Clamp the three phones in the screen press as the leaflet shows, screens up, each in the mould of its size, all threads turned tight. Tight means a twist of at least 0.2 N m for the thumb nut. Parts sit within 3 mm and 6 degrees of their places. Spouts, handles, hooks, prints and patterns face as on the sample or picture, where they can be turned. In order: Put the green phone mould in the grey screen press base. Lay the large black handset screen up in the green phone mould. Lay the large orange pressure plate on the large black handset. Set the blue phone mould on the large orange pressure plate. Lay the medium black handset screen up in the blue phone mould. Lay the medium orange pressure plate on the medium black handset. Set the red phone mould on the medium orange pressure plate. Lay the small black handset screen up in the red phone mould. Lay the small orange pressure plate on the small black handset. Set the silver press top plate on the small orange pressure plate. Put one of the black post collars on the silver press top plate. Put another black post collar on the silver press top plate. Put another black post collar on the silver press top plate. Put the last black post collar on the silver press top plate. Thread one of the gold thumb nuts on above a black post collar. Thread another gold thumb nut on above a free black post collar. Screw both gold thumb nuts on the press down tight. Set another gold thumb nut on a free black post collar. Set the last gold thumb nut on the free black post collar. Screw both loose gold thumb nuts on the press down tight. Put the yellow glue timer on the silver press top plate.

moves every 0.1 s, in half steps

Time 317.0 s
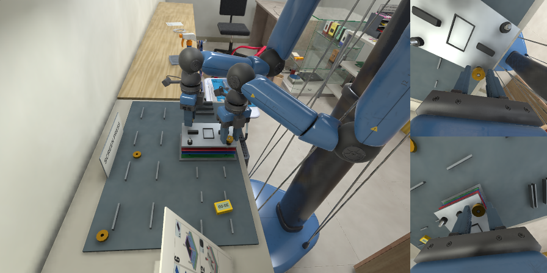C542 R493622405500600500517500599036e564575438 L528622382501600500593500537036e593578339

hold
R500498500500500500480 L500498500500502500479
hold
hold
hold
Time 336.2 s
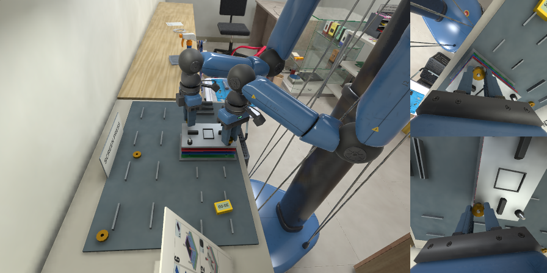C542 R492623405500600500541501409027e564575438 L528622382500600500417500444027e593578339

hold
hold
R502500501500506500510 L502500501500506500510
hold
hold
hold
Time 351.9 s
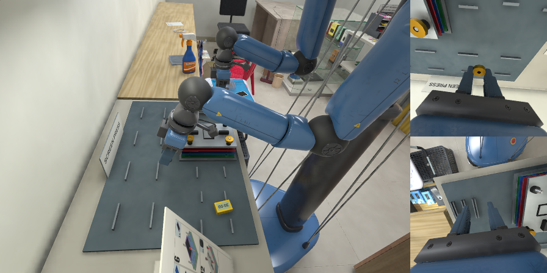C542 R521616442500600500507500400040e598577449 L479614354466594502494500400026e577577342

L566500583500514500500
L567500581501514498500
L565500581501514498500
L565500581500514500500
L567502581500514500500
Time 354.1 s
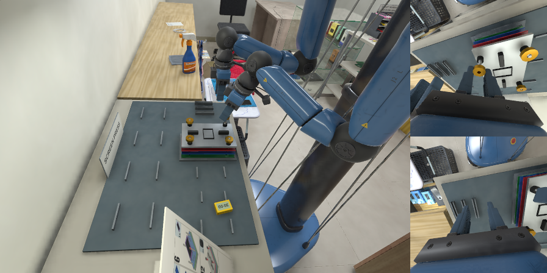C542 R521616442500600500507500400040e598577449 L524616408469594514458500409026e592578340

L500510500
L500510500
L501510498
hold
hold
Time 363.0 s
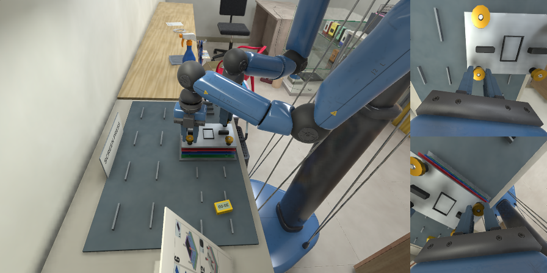C542 R526621407500600500570500572026e591578452 L494621380500600500598500480026e567574350

R502500501500610500500 L502498501500612500500
R502500501500610500500 L502498501500610500500
R502500501500610500500 L502498501500610500500
R502500501500612500500 L502498501500610500500
R502500501500612500500 L502498501500610500500
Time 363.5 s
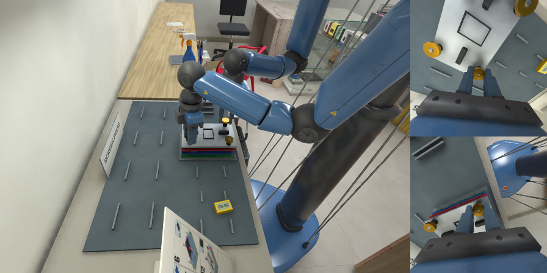C542 R526621407500600500599500484026e591578452 L494621380500600500540500408026e567574350

R502500501500610500500 L502498501500610500500
R502500501500610500500 L502498501500610500500
R502500501500610500500 L502498501500610500500
R502500501500610500500 L502498501500610500500
R503500499500610500500 L502498501500610500500
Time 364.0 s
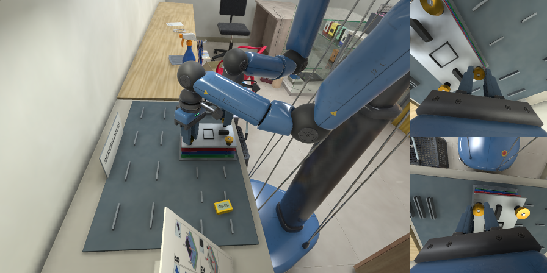C542 R526621407500600500524500403026e591578452 L494621380500600500432500427026e567574350

R503500499500610500500 L502498501500612500500
R503500499500610500500 L504498502500610500500
R503500499500610500500 L504498502500610500500
R503500499500610500500 L503498504500610500500
R503500499500610500500 L503498504500610500500
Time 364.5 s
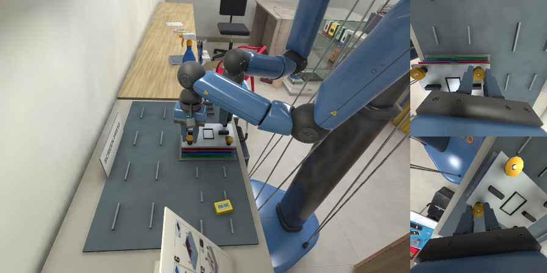C542 R526621407500600500427500431026e591577452 L494622380500600500403500523026e567574350

R503500499498610499500 L504498502500610500500
R503500499498610499500 L504498502500610500500
R503500499500610500500 L504498502500612500500
R503500499500610500500 L504498502500612500500
R501500498500610500500 L504498502500610500500
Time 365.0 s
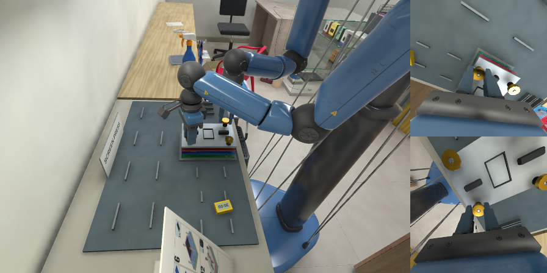C542 R526621407500600500404500530026e591578452 L494622380500600500473500596026e568574350

R501500498500602500500 L504498502500602500500
R501500498500564500500 L504498502500562500500
L504498502500522500500
hold
hold
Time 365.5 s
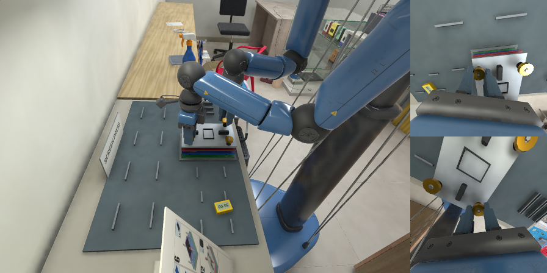C542 R526621407500600500430500572026e591578452 L494622380500600500523500597026e568574350

R502500501500500500500 L502498501500500500500
hold
hold
hold
L502498501500500500500
hold
hold
hold
R502500501500500500510 L502498501500500500510
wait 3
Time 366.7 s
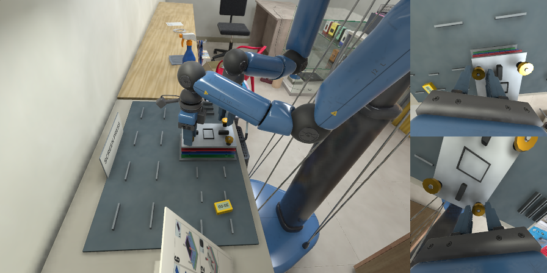C542 R526621408500600500430500572036e591578452 L494621380500600500523500597036e567574350

L500500500
hold
R498498499
R498498499500472500500 L500500500500470500500
R499500497500428500500 L502498501500426500500
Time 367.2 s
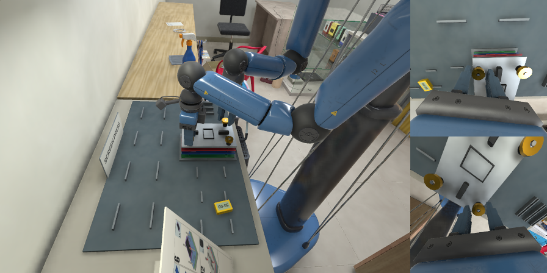C542 R526621407500600500419500559036e591578452 L494622380500600500506500600036e567574350

R501500498500402500500 L502498501500400500500
R500500500500394500500 L503500499500394500500
R500500500498390499500 L503500499500392500500
R500500500498390499500 L500500500500390500500
R500498500500390500500 L499500502501390498500
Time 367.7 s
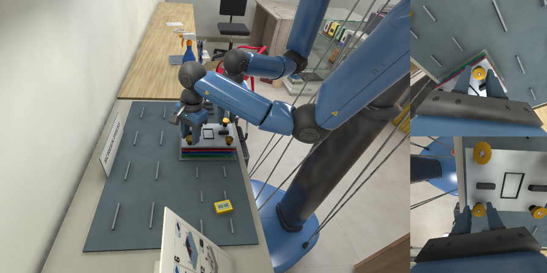C542 R526622407500600500408500461036e591578452 L494622380500600500417500556036e568574350

R500498500500390500500 L500500500501390498500
R500500500500390500500 L500498500500390500500
R500500500500390500500 L500498500500390500500
R502500501500390500500 L500500500500390500500
R500500500500390500500 L500500500500390500500
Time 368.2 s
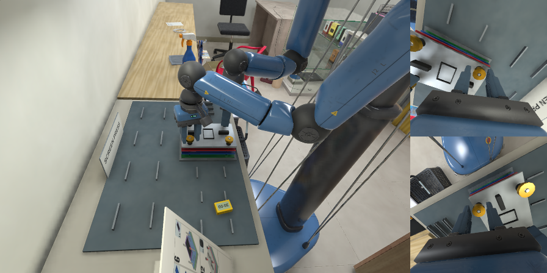C542 R526621407500600500489500401036e591578452 L494622380500600500411500455036e568574350

R500500500500390500500 L500500500500390500500
R500500500500390500500 L500500500500390500500
R500498500500390500500 L500500500501390498500
R500498500500390500500 L500498500501390498500
R500500500500392500500 L500498500500390500500
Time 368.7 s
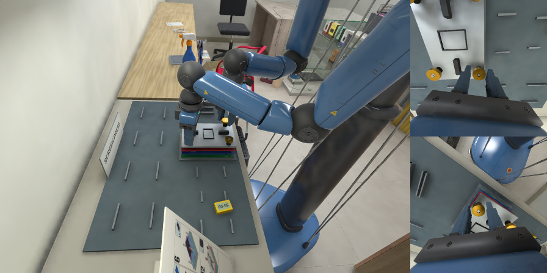C542 R526621407500600500581500442036e591578452 L494621380500600500495500400036e567574350

R500500500500392500500 L500500500500390500500
R502500501500390500500 L503500499500390500500
R500500500500390500500 L500500500500390500500
R501500498500390500500 L500500500500392500500
R500498500500390500500 L500500500500392500500
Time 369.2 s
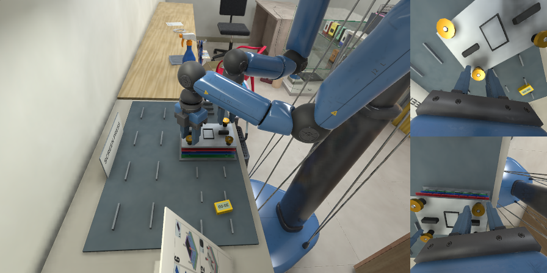C542 R526622407500600500591500542036e591578452 L494622380500600500584500446036e567574350

R500498500500390500500 L500500500500390500500
R500500500500390500500 L500498500500390500500
R500500500500390500500 L500498500500390500500
R500500500500390500500 L500500500500390500500
R500500500499416502500 L502500501500414500500
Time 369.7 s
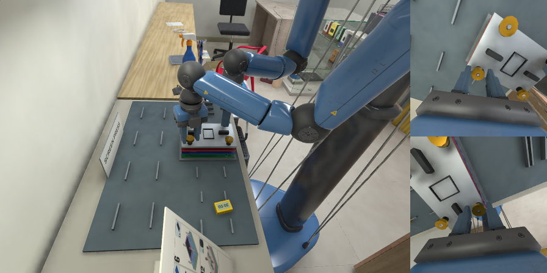C542 R526621407500600500519500598036e591578452 L494622380500600500593500538036e567574350

R500500500499460502500 L502500501500460500500
R502498501500490500500
hold
R500500500
R500500500500500500480 L500498500500500500480
hold
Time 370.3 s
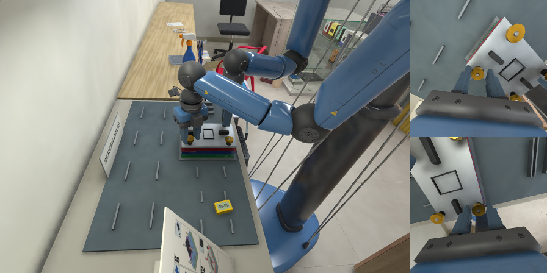C542 R526621407500600500501500600036e591578452 L494621380500600500584500553036e567574350

hold
L500500500
hold
hold
hold
hold
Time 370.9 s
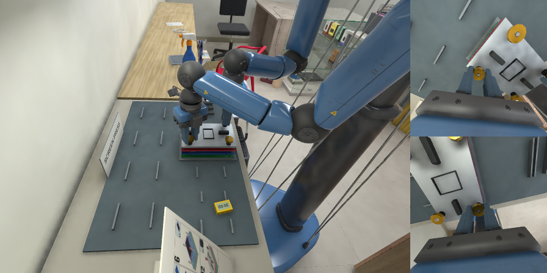C542 R526621407500600500501500600026e591578452 L494621380500600500584500554025e567574350

R503500499500526500500 L502500501500526500500
R503500499500570500500 L502500501500570500500
R502500501500600500500 L502500501500600500500
R502500501500610500500 L502500501500610500500
R502500501500610500500 L502500501500612500500
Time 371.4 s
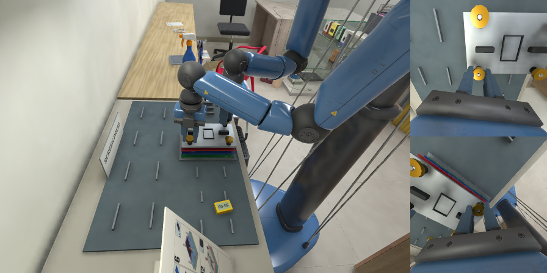C542 R526621407500600500571500571026e591578452 L494621380500600500598500479025e567574350

R502500501500610500500 L502500501500610500500
R502500501500610500500 L502500501500610500500
R503500499500610500500 L502500501500610500500
R503500499500610500500 L502500501500610500500
R503500499500610500500 L502500501500610500500
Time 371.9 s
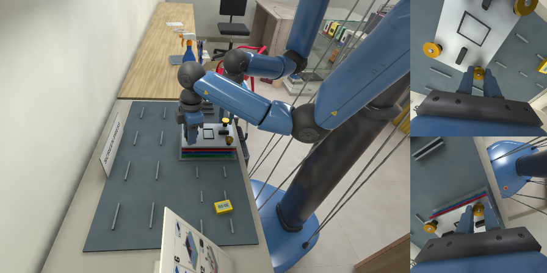C542 R526622407500600500596500473026e591578452 L494622380500600500530500404025e568574350

R502500501500610500500 L502500501500610500500
R502500501500610500500 L502500501500610500500
R502500501500610500500 L502500501500610500500
R502500501500610500500 L502500501500610500500
R503500499500610500500 L502500501500610500500
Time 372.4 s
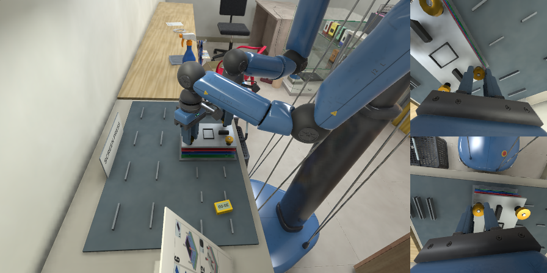C542 R526622407500600500524500403026e591578452 L494622380500600500431500427025e567574350

R503500499500610500500 L502500501500610500500
R503500499500610500500 L502500501500610500500
R503500499500610500500 L502500501500610500500
R503500499500610500500 L504500502500610500500
R502500501500610500500 L504500502500610500500
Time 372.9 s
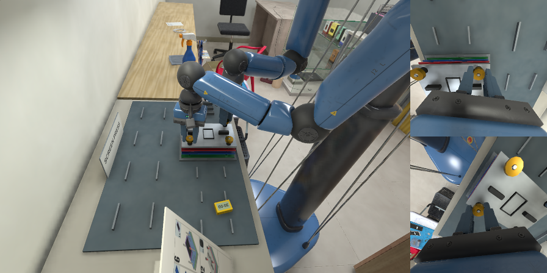C542 R526622407500600500435500424026e591578452 L494622380500600500401500514025e567574350

R503500499500610500500 L504500502500610500500
R503500499500610500500 L504500502500610500500
R503500499500610500500 L504500502500610500500
R503500499500610500500 L504500502500610500500
R503500499500608500500 L504500502500610500500
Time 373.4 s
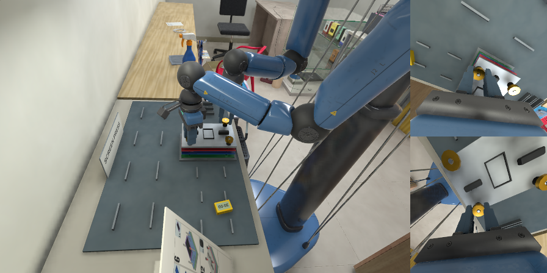C542 R526622407500600500405500530026e591577452 L494622380500600500473500596025e567574350

R503500499500610500500 L504500502500610500500
R503500499500586500500 L504500502500584500500
R503500499500540500500 L504500502500540500500
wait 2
L502498501500500500500
hold
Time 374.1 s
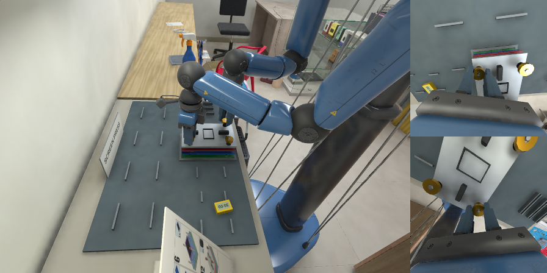C542 R526622407500600500430500572026e591577452 L494622380500600500523500597025e567574350

hold
hold
L502498501500500500500
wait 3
R503500499500498500510 L502498501500498500510
hold
hold
L502498501500500500500
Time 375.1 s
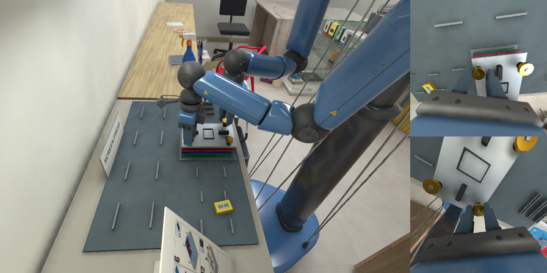C542 R526622407500600500430500572026e591577452 L494622380500600500523500597035e567574350

hold
R500500500
hold
R498500499500472500500 L500502500500470500500
R498498499500428500500 L500502500500426500500
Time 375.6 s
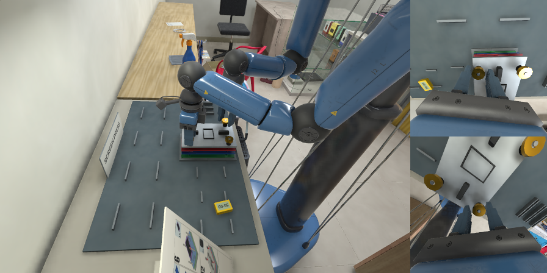C542 R526622407500600500419500559036e591578452 L494622380500600500506500600035e567574350

R500498500500402500500 L502500501500402500500
R500500500500394500500 L502500501500394500500
R502500501500392500500 L500500500500390500500
R500500500500390500500 L500500500500390500500
R500500500500390500500 L500500500500390500500
